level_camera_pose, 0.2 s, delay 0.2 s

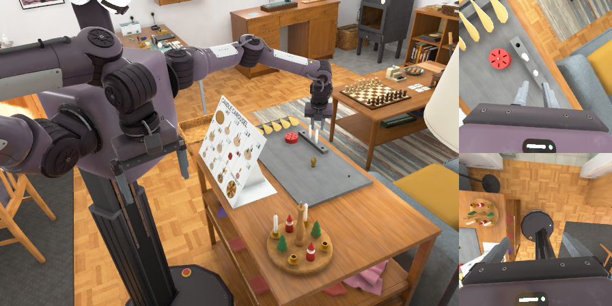R -183 409 498, 0 100 0, -85 0 -53, 110. L 317 743 1221, 6 97 25, 96 0 -26, 28. Base. Camera 1651, -5 57 82, 100 9 0
R454602375500600500415500447110 L579686555506597525596500474028 B500500500

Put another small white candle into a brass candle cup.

R454602374 L580686558505597525597501477028
